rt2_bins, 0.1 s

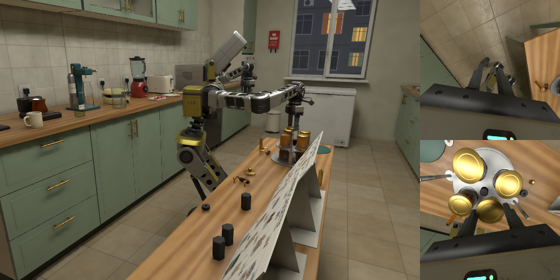R 490 -194 195, 0 0 -100, 26 -97 0, 57. L 268 389 273, 0 0 -100, 57 -82 0, 30. Base. Camera 166 -1697 557, -8 96 -29, 100 8 1

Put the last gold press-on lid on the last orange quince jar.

0 125 127 127 128 128 128 147 128 128 128 128 128 128 184 128 128 128
